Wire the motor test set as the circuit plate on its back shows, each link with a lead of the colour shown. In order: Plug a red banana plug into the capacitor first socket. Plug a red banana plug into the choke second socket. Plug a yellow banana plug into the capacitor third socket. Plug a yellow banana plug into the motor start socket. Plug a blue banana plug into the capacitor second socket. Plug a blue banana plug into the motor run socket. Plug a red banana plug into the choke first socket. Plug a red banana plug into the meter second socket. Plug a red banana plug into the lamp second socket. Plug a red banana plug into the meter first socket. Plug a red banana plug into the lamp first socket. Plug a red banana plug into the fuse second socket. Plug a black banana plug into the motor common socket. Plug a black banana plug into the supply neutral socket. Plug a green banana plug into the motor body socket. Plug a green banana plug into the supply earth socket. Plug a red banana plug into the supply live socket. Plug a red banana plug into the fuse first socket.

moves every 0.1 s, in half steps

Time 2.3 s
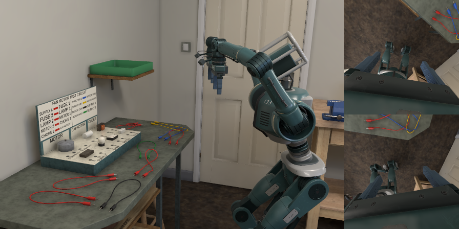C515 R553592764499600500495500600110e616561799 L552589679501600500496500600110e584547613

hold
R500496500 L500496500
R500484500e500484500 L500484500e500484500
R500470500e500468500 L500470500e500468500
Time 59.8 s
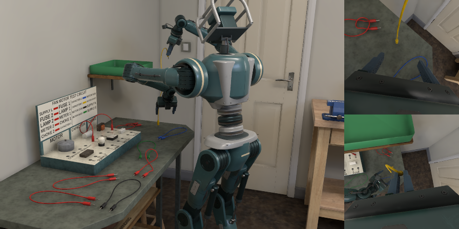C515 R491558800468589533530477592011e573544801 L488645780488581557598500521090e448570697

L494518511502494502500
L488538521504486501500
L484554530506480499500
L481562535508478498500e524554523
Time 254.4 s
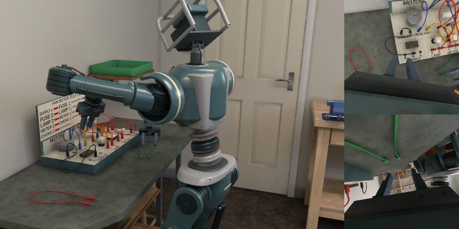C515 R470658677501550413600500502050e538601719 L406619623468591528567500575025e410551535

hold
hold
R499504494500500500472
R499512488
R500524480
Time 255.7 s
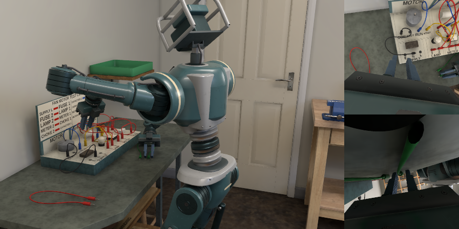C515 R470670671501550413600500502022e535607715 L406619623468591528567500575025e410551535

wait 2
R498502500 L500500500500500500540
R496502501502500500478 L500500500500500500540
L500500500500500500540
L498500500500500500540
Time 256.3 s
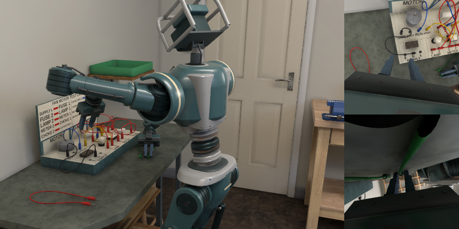C515 R469670671501550413600500502012e534607715 L406619623468591528567500575043e410551535

R502502502 L500500500500500500540
R502500502 L500500502500500500538
R502492502502498502500 L505504503
R500478502503498503500 L510506506500502500500
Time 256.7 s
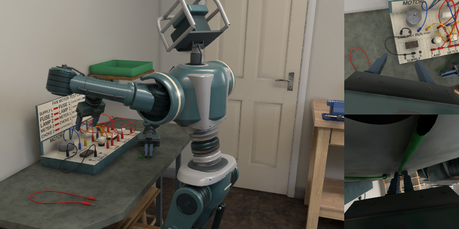C515 R469670671502551414600501502011e535607716 L406619623468591528567500575079e410552536

R498454500508498508500 L513506505
R498434500513496513500 L516506507502504500500
R498418500518494517500 L520508508502504502500
R496410501520494518500 L525512511502504502500
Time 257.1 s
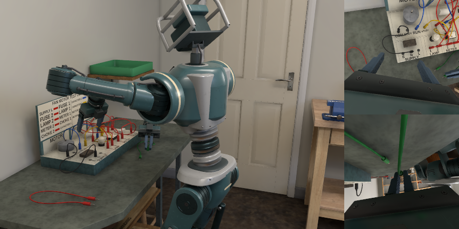C515 R469658671499558419599509505011e540599720 L409621624469590530568499573090e409552537

R494400501527496519500 L530514514502506502500
R495398503529496518500e523434522 L534516517502508502500
R496394501531496518500 L539516518502508502500
R494394501533496517500 L539518518502508502500
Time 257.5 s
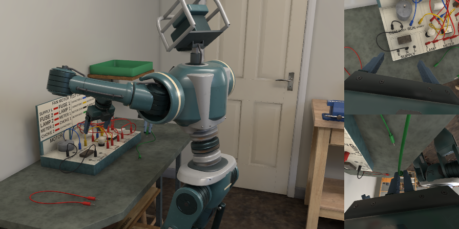C515 R468636672492574433597521511011e545586724 L416624628469589533572499570090e408553542

R494396501534494517500 L539518520502508502500
R494400501533490519500 L539520520504508501500
R494408501533486521500 L539520520504508501500e498506537
R494414499533482521500 L541518518502508502500
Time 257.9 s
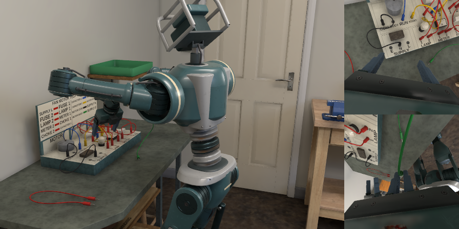C515 R467616672484587453592530524011e545576726 L425628632470588537576498565090e407555549

R493418497535478521500 L541518520503508503500
R493424497537472520500 L541518520505508503500
R491432498540468522500e471454498 L539518520504508501500
R491438498540464522500 L541518520502508502500
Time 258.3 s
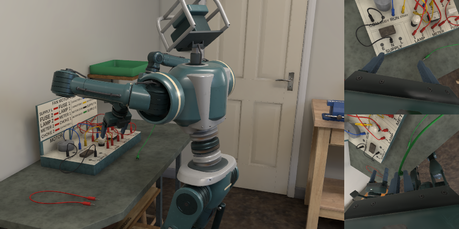C515 R465599672477594474580534549011e539567726 L433632636471587541579498561090e407558557

R491446498541458518500 L541518520503508503500
R491450496542454515500 L541520520503508503500
R490454494544452515500 L539520518502506502500
R490456494546450512500 L539520518504506501500e505518542
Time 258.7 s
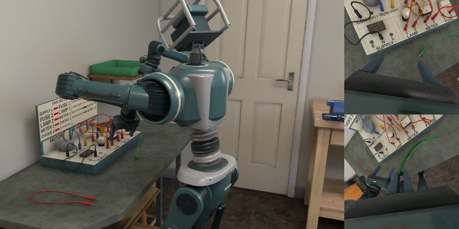C515 R464589671470595495555522580011e531559724 L442636640471585544583499556090e407562566

R491458496545448510500 L541518520505508503500e508516545
R491456496546450506500 L541518520503508503500
R493456495544454503500 L539518518503508503500
R493454495541460501500e473454479 L537518518503508503500
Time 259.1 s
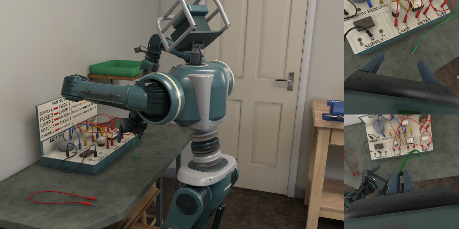C515 R462579670464592514522493597011e524551720 L450639644472583547585499552090e409566576

R495452497531470501500e489448480 L539518518502508502500
R498448498520480500500e504442481 L536516517502506502500
R498448500510490500500e515444482 L532514515502506502500
R498446498e517450484 L527514512502506502500
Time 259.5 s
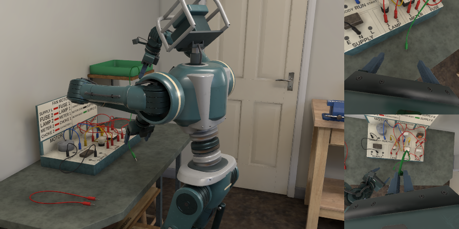C515 R461569670461589524506477597011e524540716 L458643647473582550588499548090e412570584

R500448498e512464487 L521510510502504502500
R500452500500500500500e506474489 L516506507502502502500
R500464500e507480492 L514504507502502502500
R500478500e507482492 L511506506
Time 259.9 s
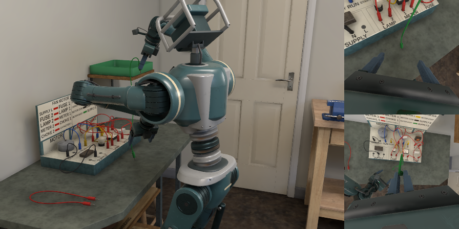C515 R461559670461589524506476597011e526533714 L462645649473581552589500546090e414573588

R500490500e505490497 L507504503
Re504496499 L502502502
hold
hold
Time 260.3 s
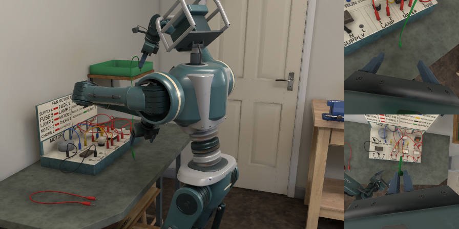C515 R461558670461589524506476597011e526532713 L463645649473581553589500545090e415573589

hold
L499508504500494498460
L496518511496486493500
L492534520493474487500
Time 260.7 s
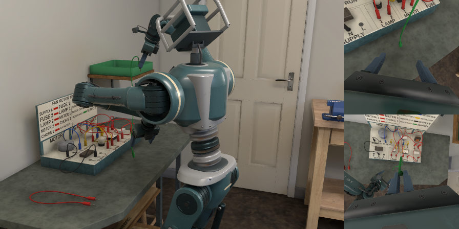C515 R461558670461589524506476597011e526532713 L463646650473581551588499548083e415575589

L490548529492462483500
L489560535492454481500e522550526
L488560538492452481500e527546529
L485552534493458485500
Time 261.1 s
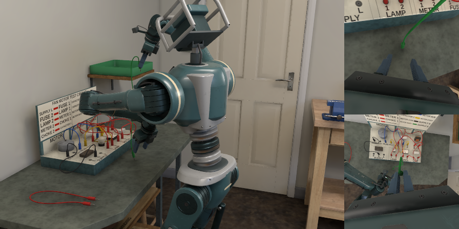C515 R461558670461589524506476597011e526532713 L460658657470588536567493574050e420585595

L484542528496468491484
L480530523497480495500
L480520519500490498500
L479514515500496500500
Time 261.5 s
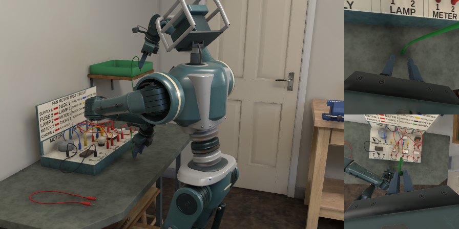C515 R461558670461589524506476597011e526532713 L456665663469591528553492584034e423591597

L480512513
L486508509
L491504506
hold
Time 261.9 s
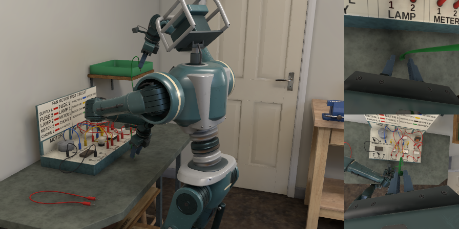C515 R461558670461589524506476597011e526532713 L453667665469591528553492585034e423591597

L498500500
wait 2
L498498500
L496498501500500500466
hold
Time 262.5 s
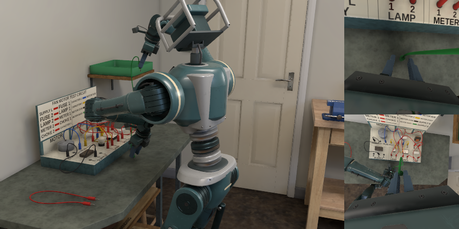C515 R461558670461589524506476597011e526532713 L453667665469591528553492584031e423591596

hold
hold
hold
hold
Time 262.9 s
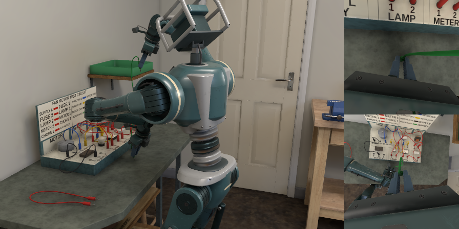C515 R461558670461589524506476597011e526532713 L453667665469591528553492584011e423591596

R500500502 L498498500
R505494513 L498490498
R512488528498502500500 L495480497
R524482554497506503500 L490466492500502502500e486472493
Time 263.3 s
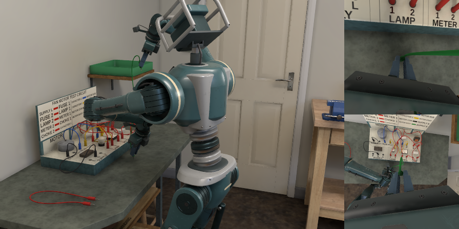C515 R462557672461589524506477597011e529533714 L452665665469591528553492584011e422590596

R533484577495508505500 L483456489501504504500
R541498591495510505500 L476446485501504504500
R542514599495512505500 L473440481501504504500
R538530598495512505500 L469438478501504506500
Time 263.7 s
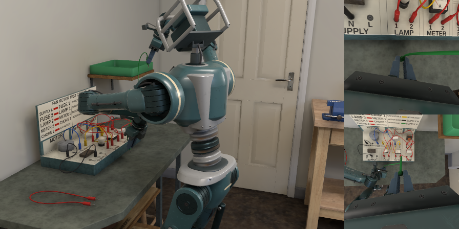C515 R470556691459588523514481597011e544541721 L447654662467590530556493583011e417582592

R532546591495512503500 L467438479501504506500e477454468
R523564585493514506500 L464438477501504506500e478452466
R517576576493514506500 L462440476501504506500e479454462
R512588565493514506500 L459442474502504508500
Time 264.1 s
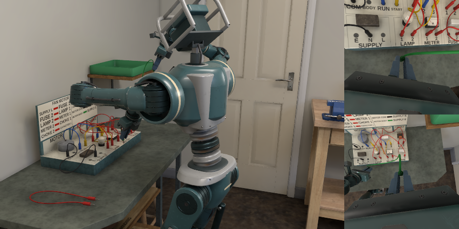C515 R476568708458588523524487596011e560554723 L440641657464588532558494581011e412573584

R506596556493514506500 L458442475502506508500
R500602545493514506500 L455444473502506508500
R493604534493512506500 L455448473500506508500
R487610525493512506500e527524494 L455450471500506508500
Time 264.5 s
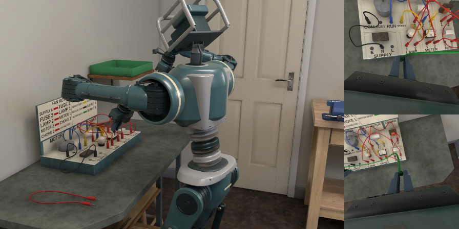C515 R476590718456587522533493594011e570564722 L431629651461585535562497578011e409565573

R485610518495512505500 L455454471502506508500
R485610514495512505500 L455458473502504508500
R484600510495510503500 L462466476501504506500e496476452
R488574509497508503500 L472474484501504504500
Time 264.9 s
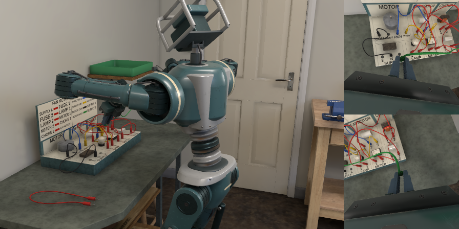C515 R472612722455587522541498591011e571568722 L422621646458583537565499576011e407560562

R493548506497504503500 L481484488501502504500
R497524503 L490492494
hold
hold
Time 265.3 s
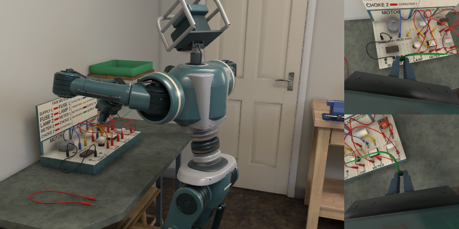C515 R471619722455587521543500590011e570569722 L419618644457582538566500575011e407558559

hold
L500500500
hold
R500498498
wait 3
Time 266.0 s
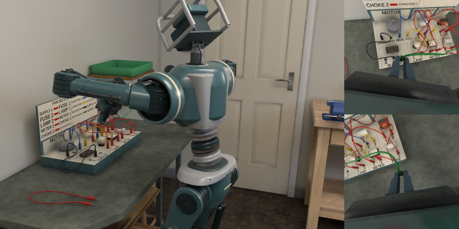C515 R471618722455587521543500590011e570569723 L419618644457582538566500575011e407558559

R487500495 L493500495500498500500
R472500486500496500500 L485502489500494500500
R445498473500492498500 L478504484500492500500
R422498464500488498500 L475506481500490500500
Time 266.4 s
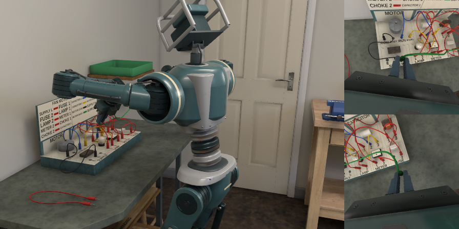C515 R465618719454587520540500592011e564569724 L416619642456582537563500577011e407559557

R408498455502484500500e400490512 L468510476500486500500
R403498450500484500500e395494507 L465514471500484502500
R401494450500484500500e395492499 L467520472500484502500
R401496450500484500500 L474528477500486502500e500508490
